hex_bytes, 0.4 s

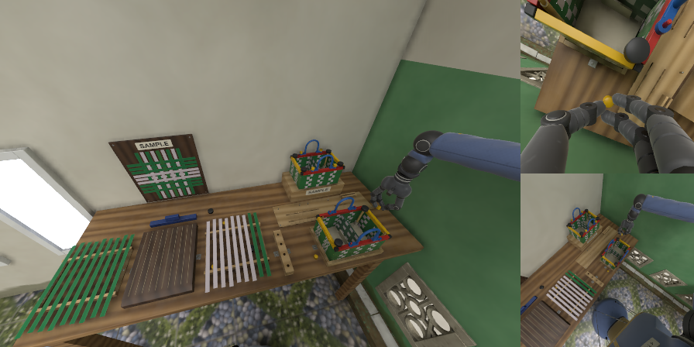R 596 679 556, -3 100 3, -57 -4 82, 0, tips 0 -14 175, 15 17 178, -15 0 174. Base. Camera 825, 0 65 76, 100 1 0

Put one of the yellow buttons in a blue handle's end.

BC461F63C7CF8119B3FFF800800800800800800800800800800800800
